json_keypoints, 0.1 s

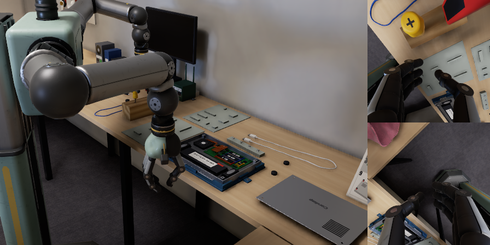R 351 -382 960, 0 -1 -100, -100 0 0, 17, tips 0 -18 144, 23 16 146, 0 16 147, -23 16 146. L 355 377 956, 1 0 -100, 100 0 1, 24, tips 0 22 145, 23 -20 147, 0 -20 147, -23 -20 147. Base. Camera 243 -1231 1532, 17 89 -42, 98 -17 2
{"right": {"points": [351.1, -381.1, 1080.4, 369.7, -382.3, 960.4, 333.2, -382.1, 960.3], "thumb": [0.0, -17.9, 144.5], "index": [23.0, 15.9, 146.1], "middle": [0.0, 16.4, 146.5], "ring": [-23.0, 16.3, 146.5]}, "left": {"points": [354.2, 376.0, 1075.7, 377.4, 376.5, 955.9, 333.3, 376.5, 955.5], "thumb": [0.0, 21.7, 145.2], "index": [23.0, -20.3, 147.1], "middle": [0.0, -20.2, 147.0], "ring": [-23.0, -20.3, 147.1]}, "base": [0.0, 0.0, 0.000]}

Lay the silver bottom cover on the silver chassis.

{"right": {"points": [356.9, -379.6, 1078.9, 375.0, -381.0, 958.8, 338.2, -380.8, 958.9], "thumb": [0.0, -18.1, 144.5], "index": [23.0, 16.2, 146.2], "middle": [0.0, 16.3, 146.2], "ring": [-23.0, 16.4, 146.1]}, "left": {"points": [360.0, 377.3, 1073.1, 382.5, 377.7, 953.2, 338.4, 377.7, 953.0], "thumb": [0.0, 21.9, 145.5], "index": [23.0, -20.6, 147.3], "middle": [0.0, -20.9, 146.7], "ring": [-23.0, -20.5, 147.5]}, "base": [36.4, 3.3, -0.002]}
